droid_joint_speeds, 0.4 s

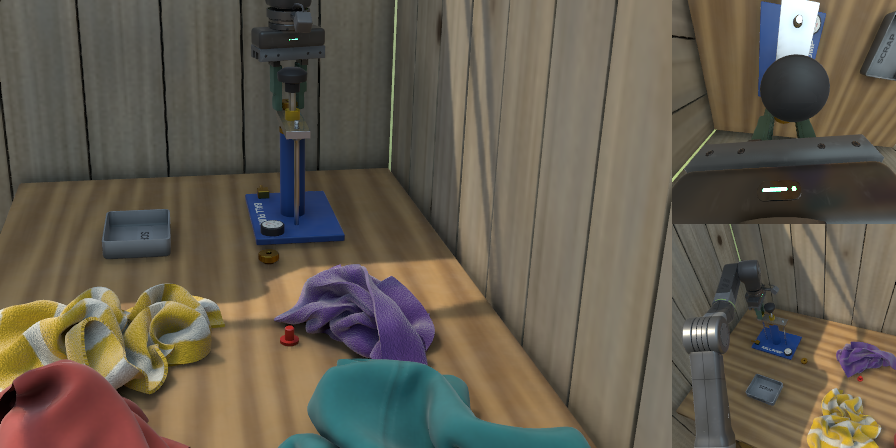R joints -24 56 36 0 88 100, 715 219 190, 0 0 -100, -97 -24 0, 27. Torso joints 411. Base. Camera 550 -1298 575, 15 92 -37, 99 -16 2

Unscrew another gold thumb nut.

[0.00, 0.00, 0.00, -0.01, 0.01, -1.27, 0.62, 0.000, 0.000, 0.000, 0.000]
